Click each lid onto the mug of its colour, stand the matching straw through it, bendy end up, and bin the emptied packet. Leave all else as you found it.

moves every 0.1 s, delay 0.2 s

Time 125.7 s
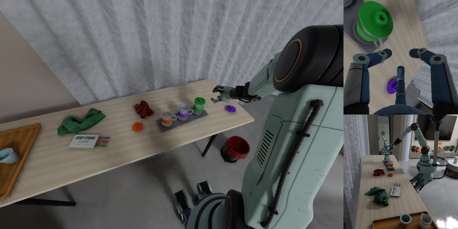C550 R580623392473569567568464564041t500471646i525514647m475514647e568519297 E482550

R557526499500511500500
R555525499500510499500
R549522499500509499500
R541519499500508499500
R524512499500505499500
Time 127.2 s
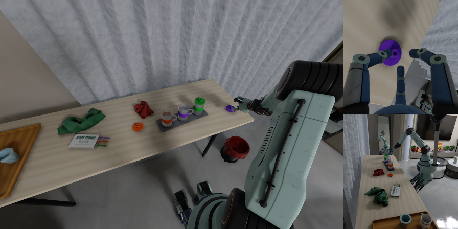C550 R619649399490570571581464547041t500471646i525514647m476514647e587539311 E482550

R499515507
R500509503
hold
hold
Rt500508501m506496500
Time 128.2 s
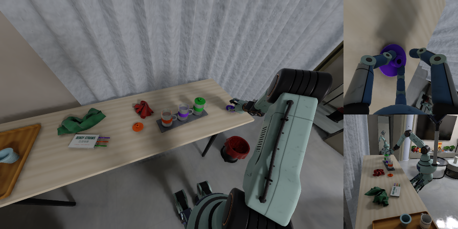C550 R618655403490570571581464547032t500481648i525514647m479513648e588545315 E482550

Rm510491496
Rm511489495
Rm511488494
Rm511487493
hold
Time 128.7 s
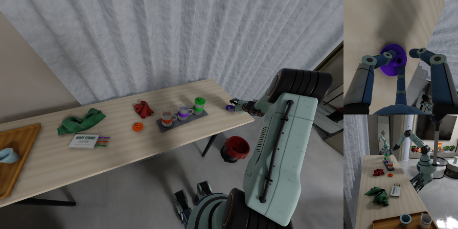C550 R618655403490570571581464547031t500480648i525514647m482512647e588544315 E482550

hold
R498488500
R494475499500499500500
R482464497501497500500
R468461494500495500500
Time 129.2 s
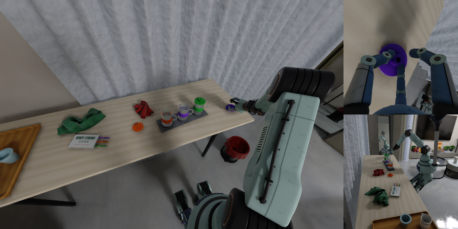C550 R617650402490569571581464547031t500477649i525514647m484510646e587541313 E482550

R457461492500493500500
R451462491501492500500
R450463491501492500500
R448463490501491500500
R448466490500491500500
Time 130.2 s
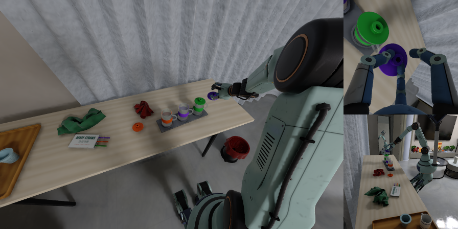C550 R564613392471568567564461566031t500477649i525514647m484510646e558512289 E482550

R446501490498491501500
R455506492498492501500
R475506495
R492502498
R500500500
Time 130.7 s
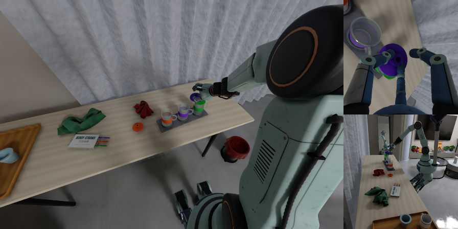C550 R539613387462569561555463575031t500477649i525514647m484510646e552510285 E482550

hold
hold
R500500500
R493503497498500502500
R482510492496500505500
R473515489495500508500
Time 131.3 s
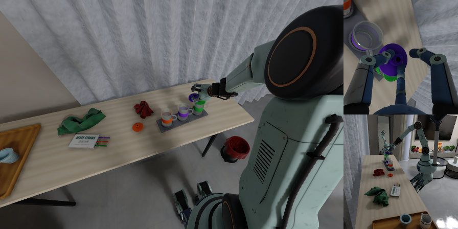C550 R538613387462569561555464575031t500477649i525514647m484510646e552510285 E482550

R470517488495500509500
R475517490496499508500
R485516494497499505500
R493515497
R498514498
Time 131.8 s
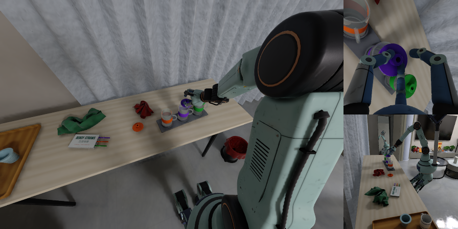C550 R525621381453568555559478578031t500477649i525514647m484510646e550513290 E482550

R500513499
R501513500
R501513500m495501501
R501517501m491501503
R501518501m486499504
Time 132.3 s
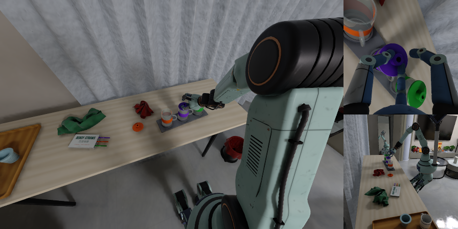C550 R524627381451568555559479578029t500478649i525514647m486511645e550515294 E482550

Rm482494505
R503517503m479491505
hold
hold
R502510503t500502500m495499502
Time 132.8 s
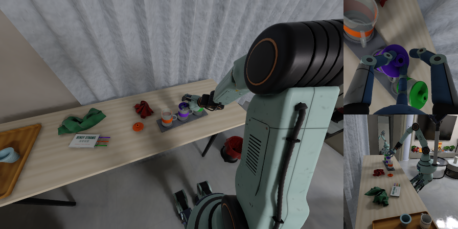C549 R523627381450567555559479578029t500481648i525514647m487515645e550516295 E482550

R502503502t500501500m500501500
R502502502499501499500t500498500i502501500m498502500
R502500502t500496500i504502500m496502500
R502490502500500499500t500489499i506503500m492502500
R501477502t500489499i502501500m491501501
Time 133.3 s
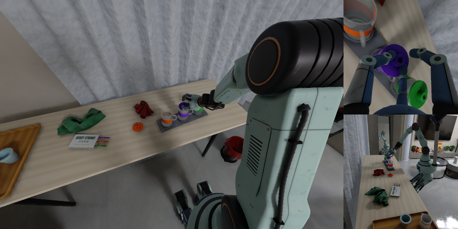C550 R524627380451568555560480578033t500479648i526515647m485516645e550515293 E482550

R501462497502498498500t500492498i498499500m493499501
R499454488504496497500t500499499i496498500m496498501
R484464473505493494500t500502500
R469480462504491491500t500503500m499499500
R464491461503490491500
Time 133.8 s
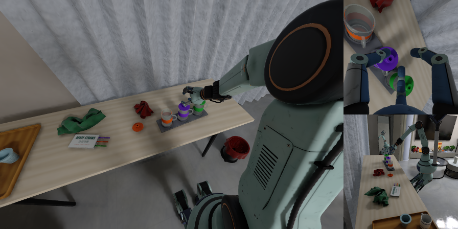C550 R521609375452568555553473580043t500470646i526515647m476515647e549507277 E482550

R469495467502491493500
R483498481501494496500
R495499494
hold
hold
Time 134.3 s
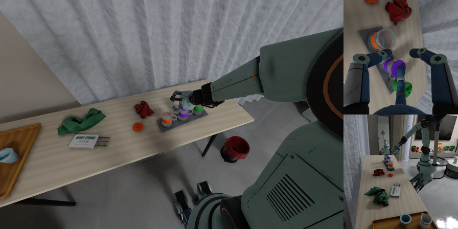C550 R509606361453571552540464585042t500471646i525514647m476515646e548503264 E482550

B500501500
B499505500
B499510501
B498515501
B498520502
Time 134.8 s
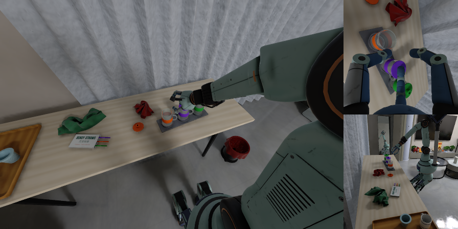C550 R509606361452571552540465585042t500471646i525514647m476515646e547503264 E482550

R499500500 B497525502
B497528502
B497531502
B496534503
B496536503
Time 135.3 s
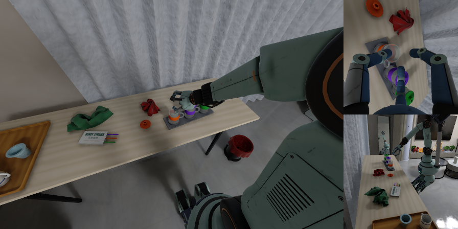C550 R509606361453571552540465585042t500471646i525514647m476515646e548503265 E482550

B496536503
B496536503
B496535503
B496534502
B497532502
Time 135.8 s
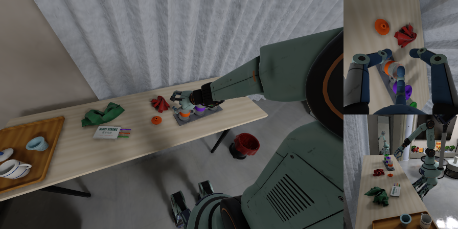C550 R509606361453571552540465585042t500471646i525514647m476515646e548503265 E482550

B497530502
B497526502
B497522502
B498517502
B499512501
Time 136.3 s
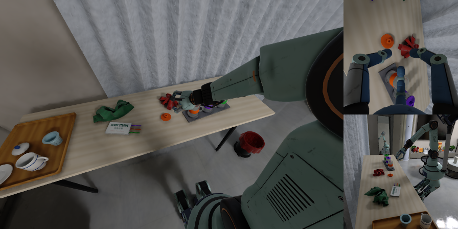C550 R509606361453571552540465585042t500471646i525514647m476515646e548503265 E482550

B499507500
hold
hold
hold
hold
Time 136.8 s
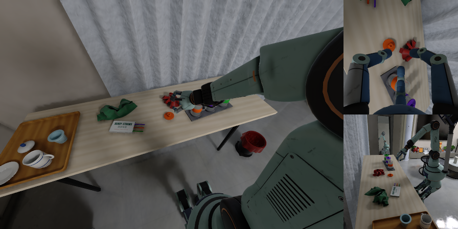C550 R509606361453571552540465585042t500471646i525514647m476515646e548503265 E482550

hold
hold
hold
R498513506
R496527513499500500500
R494539519
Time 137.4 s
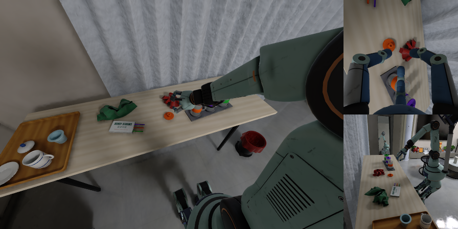C550 R509607362453571552540465585042t500471646i525514647m476515646e547504267 E482550

R493544521
R492548521
R493546520501500501500
R494542518
R495533514502501500500
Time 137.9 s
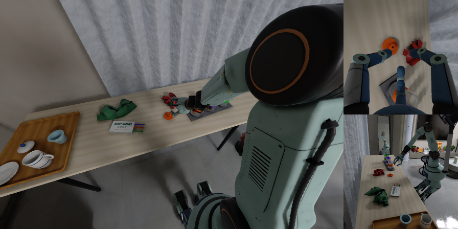C550 R505629371452572551539466585042t500471646i525514647m476515646e543515292 E482550

R496520508
hold
hold
hold
R493512508
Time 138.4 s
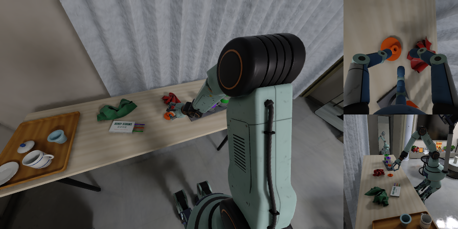C550 R503641376452571552540465585042t500471646i525514647m476515646e541521300 E482550

R485523515
R484525516
R488521512
R493517507
R496514504
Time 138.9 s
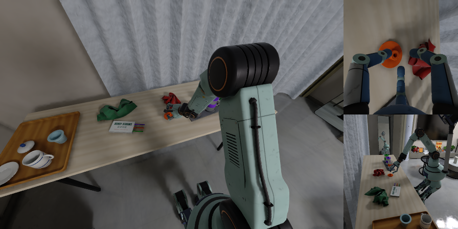C550 R498650381452571552540465585042t500471646i525514647m476515646e537530308 E482550

R498508502
hold
hold
Rt500504500m506496500
Rt500509500
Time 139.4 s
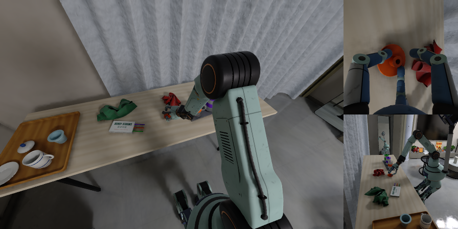C550 R497654383452571552540465584041t500472646i525514647m476515646e536533311 E482550

Rt500511500
Rt500505500
Rt500502500m503498500
Rm505495499
Rm506494499
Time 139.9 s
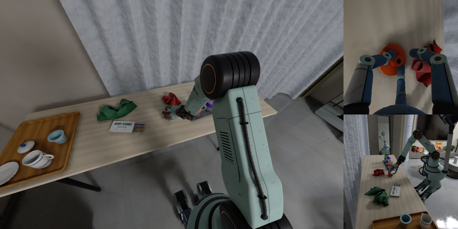C550 R497654383452571552540465584033t500479647i525514647m480513647e536533311 E482550

Rt500501499m507492498
Rt500502498m507492497
Rt500503497m506492495
hold
hold
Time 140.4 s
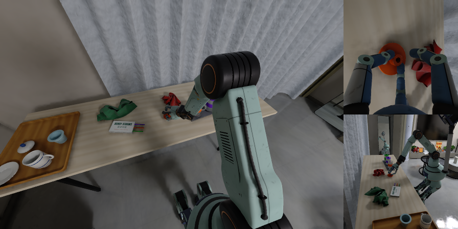C550 R497654383452571552540465584032t500477647i525514647m483510647e536533311 E482550

R502487501
R505474502
R515462507501500501500
R526457513502499502500
R534455517502499501500
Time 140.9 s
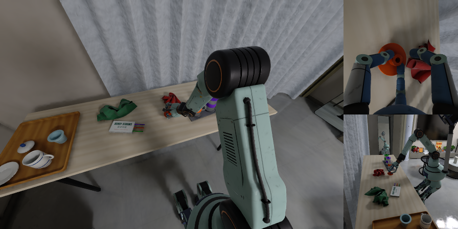C550 R500645385452570553540464584032t500476646i525514647m484509646e539527306 E482550

R540455519502500500500
R544457520502500500500
R547461519502500500500
R551468518
R556476516499500499500
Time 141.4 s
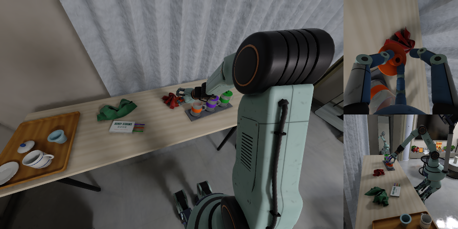C550 R521621395451567555540461583032t500476646i525514647m484509646e549518298 E482550

R559485514498500499500
R562491513497500499500
R555495510497500499500
R546497508498501499500
R526499505499501499500
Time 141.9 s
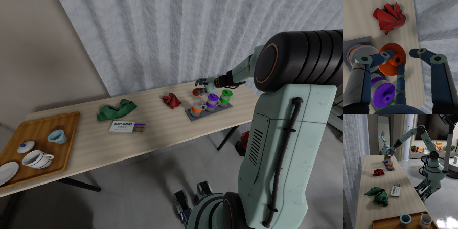C550 R552613403451570553540464584032t500476646i525514647m484509646e561521300 E482550

R509500502
hold
hold
R490506490499500501500
R481513480498500503500
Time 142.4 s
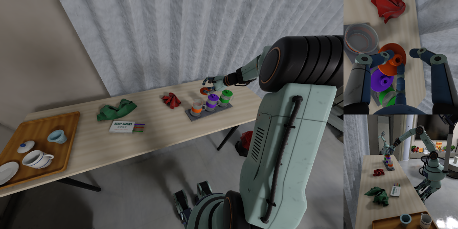C550 R559613404452571552540465584032t500476646i525515647m484509646e564522302 E482550

R476517474497500503500
R478517475497500503500
R484516482498500502500
R491516490498500502500
R496515496
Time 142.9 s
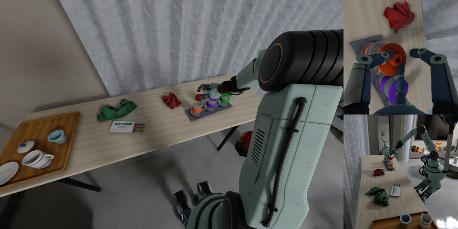C550 R549621392449570550542470586032t500476646i525515647m484509646e560519299 E482550

R499514499
R500513500
R500512500
R500514500t500503501m496501502
R501517501t500504502m492500503
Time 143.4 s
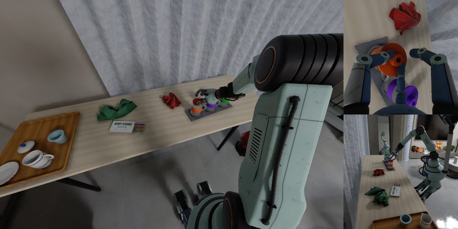C550 R548627391448570549542471586030t500478645i525515647m485511645e561522302 E482550

R502517502t500503504m489498504
R502516504t500500505m486492504
Rt500496506m484488504
R502517506500500498500t500492505
hold
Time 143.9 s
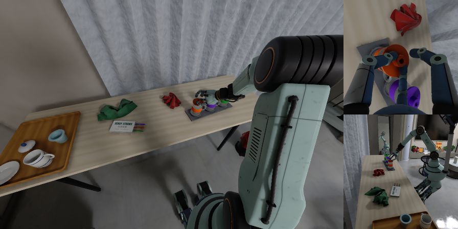C549 R548627391447569549542472586029t500483647i525515647m484516647e561522304 E482550

R501518506
R501517506t500497499m499497499
R501511505t500499500m499499500
R500504505i501501500m499501500
R501502504t500497501i503502500m496502501
R501501503t500495501i505503500m495503500
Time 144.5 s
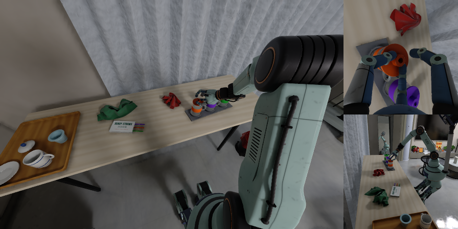C550 R548627391447570549542472586030t500482647i525515647m484515647e561521302 E482550

R500493502t500485500i506504500m491502500
R499482502t500485499i502501500m492500499
R499468500t500489498i498499500m496498499
R499460499t500499499i494496500
R500459499t500504500m500498500
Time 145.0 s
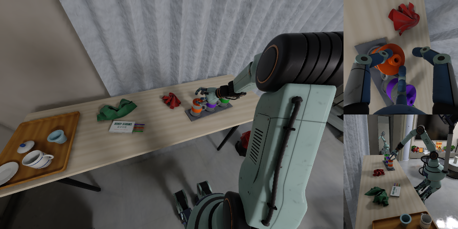C550 R547621391448570549542471586049t500468647i530518647m475517647e560518297 E482550

R500463500i497498500
R500478500t500503500
hold
hold
hold
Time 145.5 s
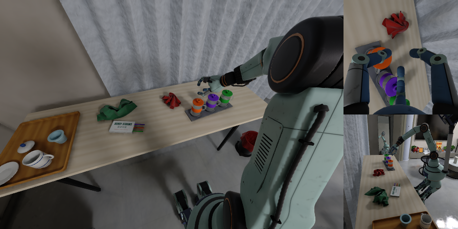C550 R548604391448570549542471586042t500471646i525514647m475515647e558513290 E482550

R500500500
Rt500493502i506504502m494504502
Rt500476505i521512504m479512504
Rt500459503i536521502m464521502
Rt500459499i539522498m461522498
Rt500469496i528516496m472516496
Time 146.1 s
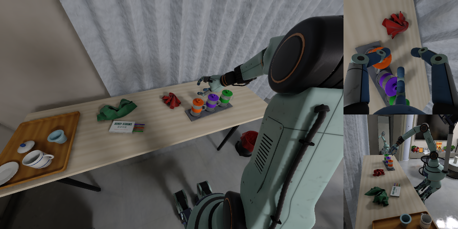C550 R548604391448570549542471586069t500457650i536521650m464521650e558513290 E482550

Rt500483496
Ri506503498
Rm498501499
R497501499500498499500t500506500i496498500m504498500
R486506495501491496500t500513500i490494500m510494500
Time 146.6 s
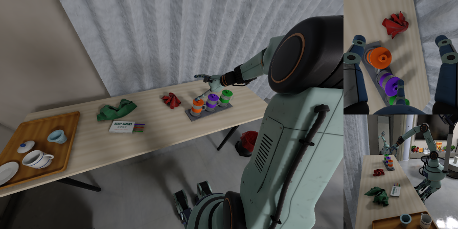C550 R548604391448570549542471586142t500417647i570540647m430541647e558513290 E482550

R472512490502482492500
R461517485503475489500t500510499i491495499m508495499
R455520482504470487500t500506499i491495499m508495499
R452521481504469487500t500505500i491495500m509495500
R453521481504469487500t500505500i490494500m510494500
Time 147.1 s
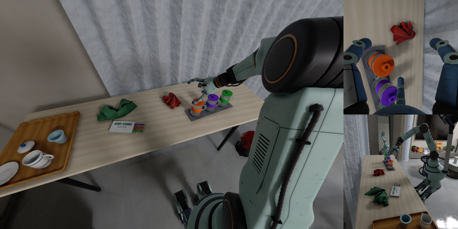C550 R534610386445576536510464593120t500432647i559534647m441534647e554515292 E482550

R453521480505469487500t500507500i489494500m510494500
R452521480505468487500t500508500i490494500m510494500
R451522480505468488500t500508500i490494500m510494500
R452522480505469489500t500508500i490494496m510494497
R453521479506469489500t500508500i490494492m510494493
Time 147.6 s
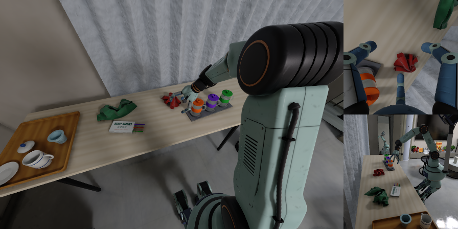C550 R508622374452587511448461576091t500442647i544525647m455526647e544518296 E482550

R452522478507468488500t500508500i489494488m510494489
R453522479507469489500t500510498i490494490m511494489
R453522478506469490500t500512493i490495493m510495492
R452522477506468490500t500512490i491495497m509495496
R452523477507468489500t500512489i494497499m508495499
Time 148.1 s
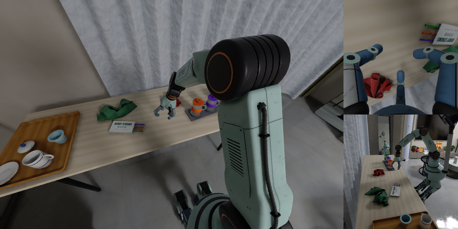C550 R483634362468595498409470528057t500455646i528516635m472516635e529523299 E482550

R453523477507469490500t500511492i495497500m505497500
R454522477507469491500t500509496i496497500m505497500
R459520479507472492500t500507499
R467516483506478493500t500505500
R481509490503487496500t500504500
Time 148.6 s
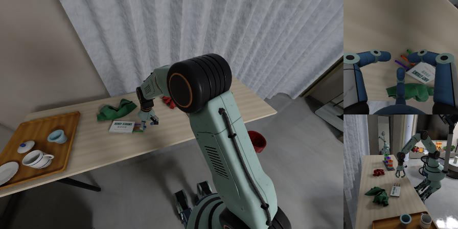C550 R458647349489599498406489467031t500473633i519511633m481511633e511533299 E482550

R493503496t500504499i498499499m502499499
Rt500506497i494497496m506497496
Rt500502498i497499498m502499498
R500500500500500500500t500501501i501501501m498501501
hold
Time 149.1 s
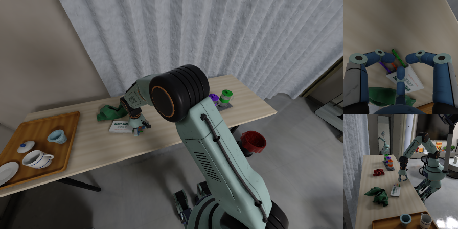C550 R451650345494600500413495452020t500480632i515508631m486508631e507535298 E482550

R499505504t500500501
R497515510500501500500
R495523513
R494523513500501500500
R496518509
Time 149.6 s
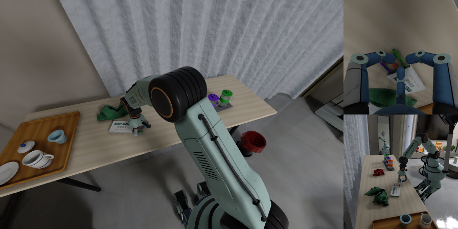C550 R450655348494600500412495452023t500480632i517510633m483510633e504540301 E482550

R498513504
R499511502
R500510501
R500507500
hold
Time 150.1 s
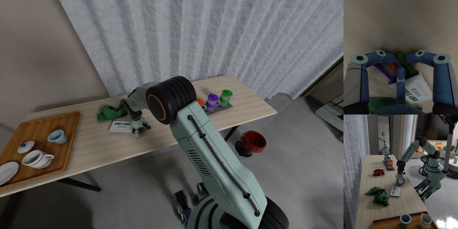C550 R449663352494600500412495453023t500480632i517510633m483510633e502546304 E482550

R500504499t500499501
hold
Rt500499502i501500501
Rt500504501i496498500m504498500
hold
